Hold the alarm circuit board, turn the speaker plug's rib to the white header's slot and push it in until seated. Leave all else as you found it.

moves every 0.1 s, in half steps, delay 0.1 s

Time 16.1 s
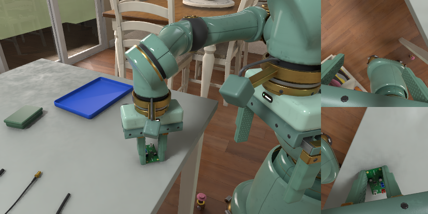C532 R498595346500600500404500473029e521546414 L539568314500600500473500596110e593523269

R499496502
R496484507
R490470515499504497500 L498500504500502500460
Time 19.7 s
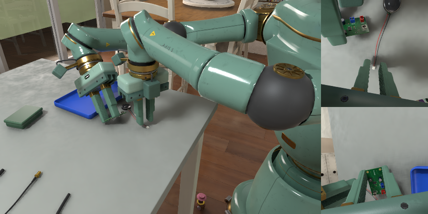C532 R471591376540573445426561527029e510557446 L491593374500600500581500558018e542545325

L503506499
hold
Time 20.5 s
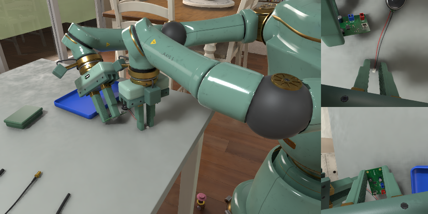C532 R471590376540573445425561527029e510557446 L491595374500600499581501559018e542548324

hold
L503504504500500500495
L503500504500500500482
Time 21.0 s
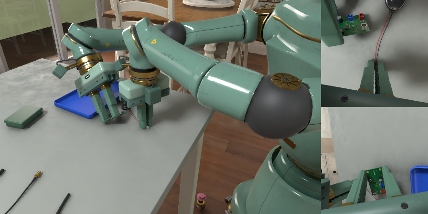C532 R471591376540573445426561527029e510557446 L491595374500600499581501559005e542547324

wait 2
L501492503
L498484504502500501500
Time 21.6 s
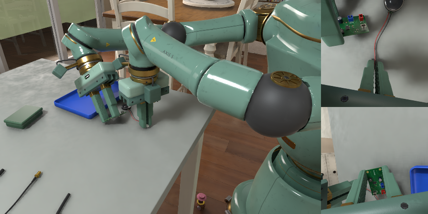C532 R471591376540573445426561527029e510557446 L491594375499600500581501559005e542547325

L478470516514492521500
L476476517519490528500
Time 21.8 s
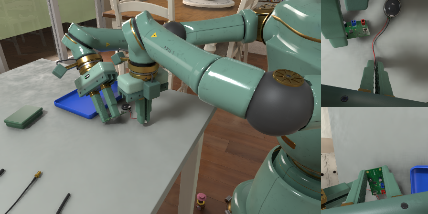C532 R471590376540573445426561527029e510557446 L489591376496600503580502560005e542546324

L476482515520490531500
L477484513519490533500
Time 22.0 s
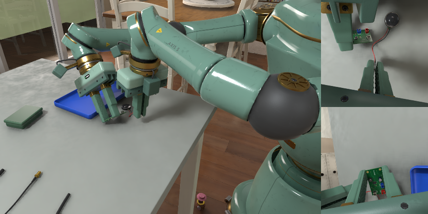C532 R471590376540573445425561527029e510557446 L486588378482598511577507564005e543548319

L479486514519490533500
L479488514519492533500
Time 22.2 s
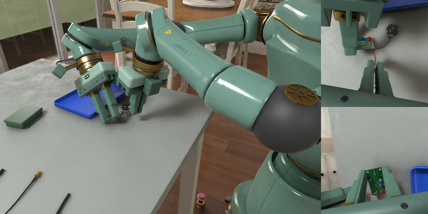C532 R471590376540573445426561527029e510557446 L483587380470594517573512567005e544550315

L479490514517492532500
L479490514517490532500
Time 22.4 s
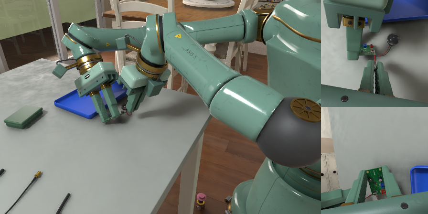C532 R471590376540573445425561527029e510557446 L482586381461590521570514570005e545552314

L479492514517490532500
L480496512515490532500
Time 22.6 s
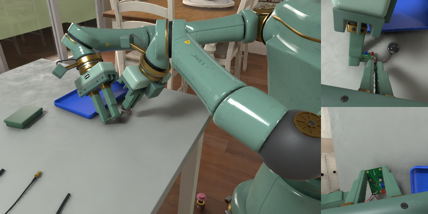C532 R471590376540573445426561527029e510557446 L479585382450583524566518573005e546555312

L480496512515490532500
L480498512515490532500
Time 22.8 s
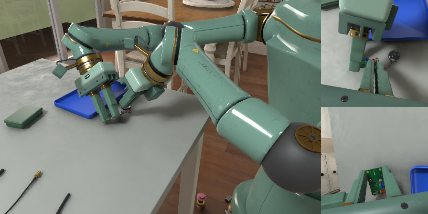C532 R471590376540573445426561527029e510557446 L477584384440575527561521576005e547559310

L481504510512492529500
L483508507509494521500
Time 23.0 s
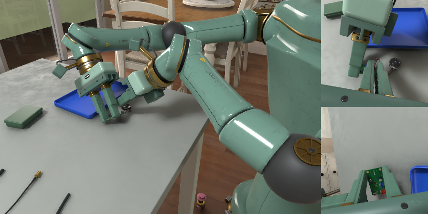C532 R471590376540573445425561527029e510557446 L474584385429564529554525580005e549566310

L491504504503498511500
hold
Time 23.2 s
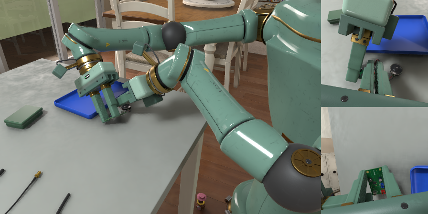C532 R471591376540573445426561527029e510557446 L472585386424559529551526582005e549568310

hold
hold
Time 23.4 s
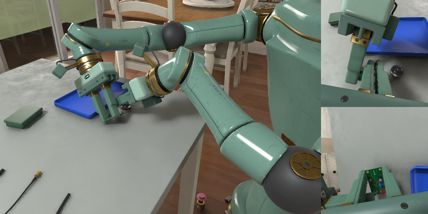C532 R471590376540573445425561527029e510557446 L472585386424558529551527582005e549568310

L506504501499500502500
L509508500
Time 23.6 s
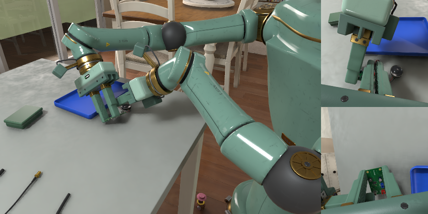C532 R471590376540573445425561527029e510557446 L472585386424558529551527582005e549568310

L507508499499500502500
L505506498
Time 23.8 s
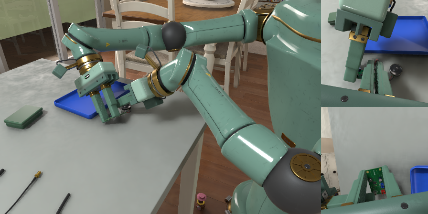C532 R471590376540573445426561527029e510557446 L473587386423557529551527582005e550569309

L505504498
L505504496
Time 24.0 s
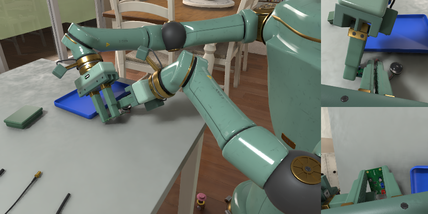C532 R471590376540573445426561527029e510557446 L474587386423557529551528582005e550570309

hold
L504502497
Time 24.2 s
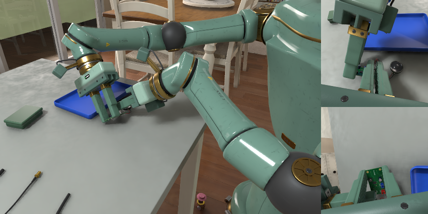C532 R471590376540573445426561527029e510557446 L474588386423557529551528581005e550570309

hold
L503500499498500499500
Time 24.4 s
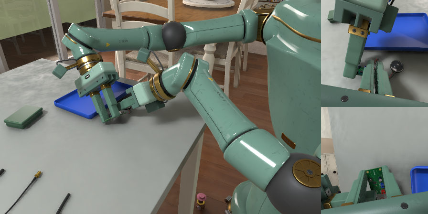C532 R471591376540573445426561527029e510557446 L474588385423557529551528581005e551570308

hold
hold
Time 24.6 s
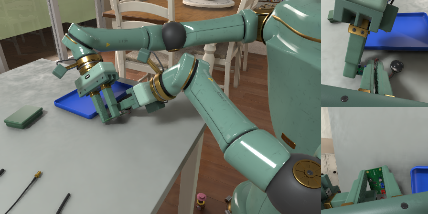C532 R471591376540573445426561527029e510557446 L474588385423557529551528581005e551570308

R501498503500500500500
L502498496
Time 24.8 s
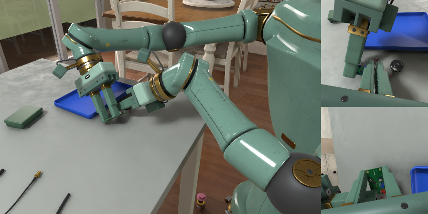C532 R471591376540573445426561528029e510557446 L474588385423557529551528581005e550570309

L502500496
L503502495
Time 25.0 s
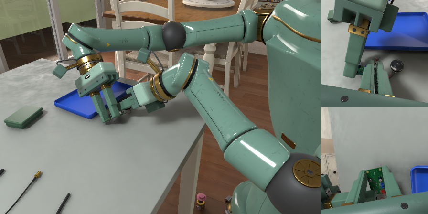C532 R471591376539573444426561528029e510557446 L474588385423557529551528581005e551570308

L505504494
L505506494
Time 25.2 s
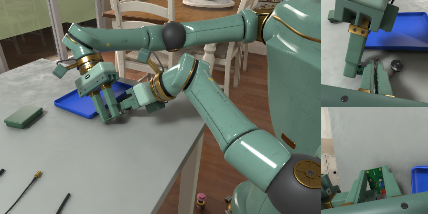C532 R472590376539573444426561528029e510557446 L474588385423557529551528581005e551571308

L505508494
L505508494
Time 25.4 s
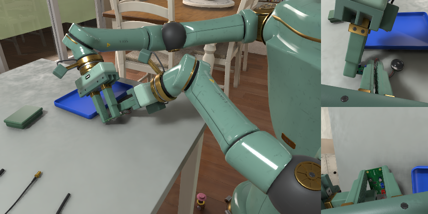C532 R472591376539573444426561528029e510557446 L474588385423557529551528581005e551571308

hold
hold
